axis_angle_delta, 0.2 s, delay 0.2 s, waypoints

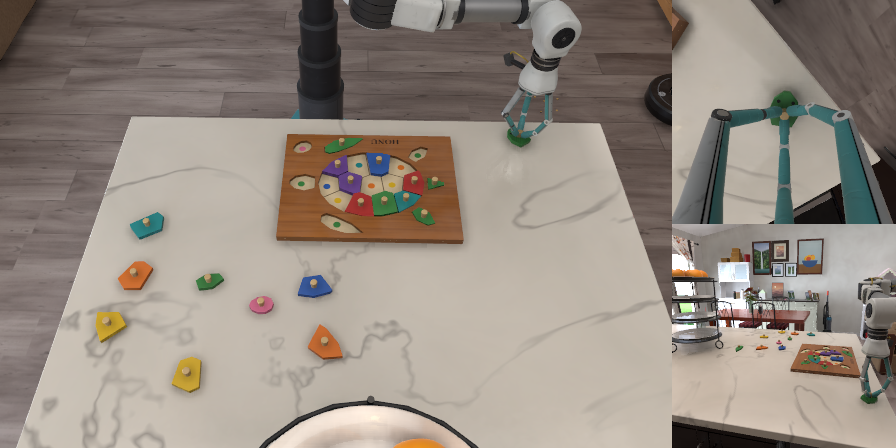R 688 -305 29, 0 0 -100, 78 63 0, 7, tips 0 -9 197, 9 5 198, -9 6 198. Base. Camera 697 -1412 1013, -25 55 -80, 91 41 0

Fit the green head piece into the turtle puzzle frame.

position: -4.1 -3.5 4.6; rotation: -0.02 -0.29 0.96 0.7; gripper: 2.7; thumb: 0.0 2.1 -0.9; index: -3.0 -1.7 -1.6; middle: 2.9 -1.8 -1.6
base: -0.1 0.0 0.0
